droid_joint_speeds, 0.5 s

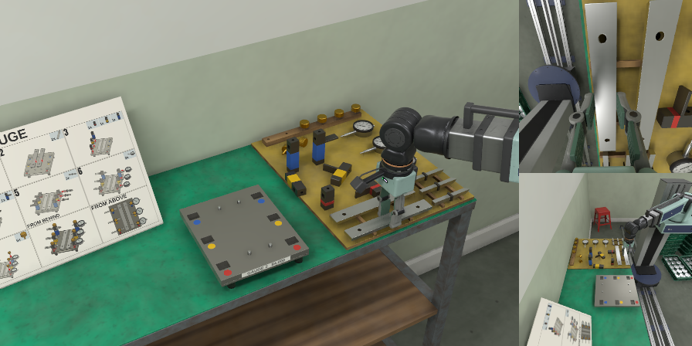R joints 60 82 32 32 0 -82 120, 313 -448 32, 0 0 -100, 0 -100 0, 30. Torso joints 702. Base. Camera 1013 339 926, -35 -72 -60, -89 45 -3

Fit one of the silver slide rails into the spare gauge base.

[-0.04, 0.18, 0.008, 0.008, 0.00, -0.18, -0.17, 0.99, 0.000, 0.000, 0.000, 0.000]
